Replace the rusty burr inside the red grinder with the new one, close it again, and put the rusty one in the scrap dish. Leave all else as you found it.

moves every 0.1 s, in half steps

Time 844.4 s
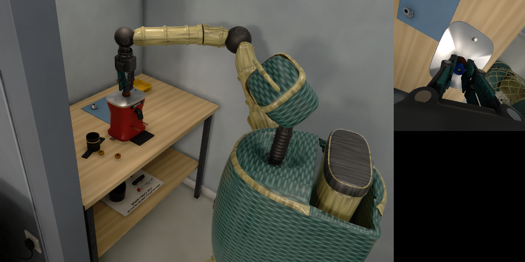C535 R437686591500600500596500474021e556624601

R500500497500390500500
R500500497498390499500
R500500497498392499500
R500500497498392499500
R500500497498392499500
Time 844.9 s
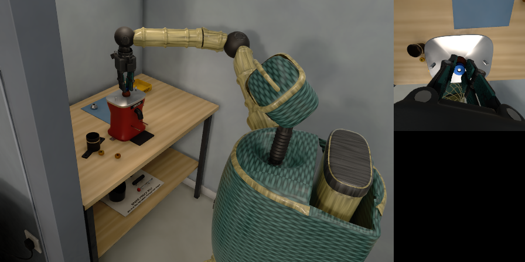C535 R436686592500600500574500567021e556631605

R500500497500392500500
R501500496500392500500
R501500496500394500500e497526510
R501500496498396499500
R500500497498396499500
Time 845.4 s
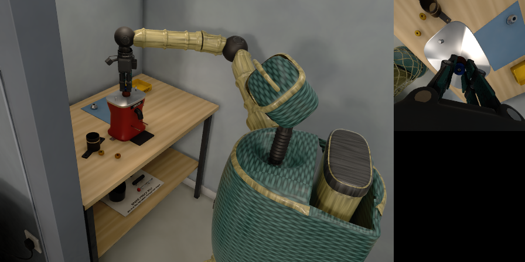C535 R436686591500600500494500600021e555636607

R501500496498396499500
R501500498500396500500
R501500498498398499500
R501500498498398499500
R501500498498396499500
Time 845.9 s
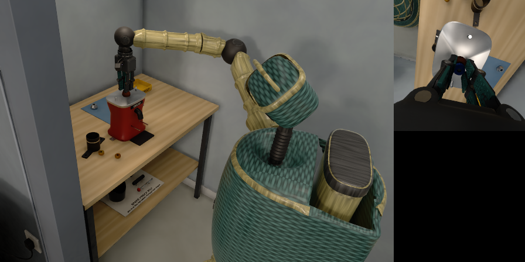C535 R436686591500600500410500544021e555640608

R501500498498396499500
R501500498498398499500e497522508
R501500498498398499500
R501500498500396500500
R500500497500396500500
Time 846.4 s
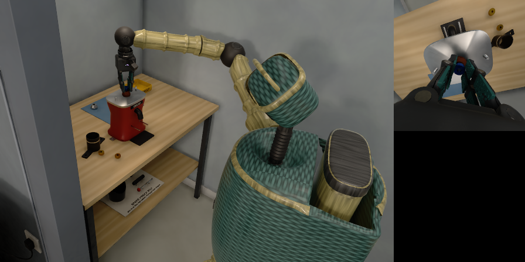C535 R437686591500600500412500452021e554644610

R500500497500398500500
R500500497500398500500
R501500498500398500500
R500500497500410500500
R500500497500428500510
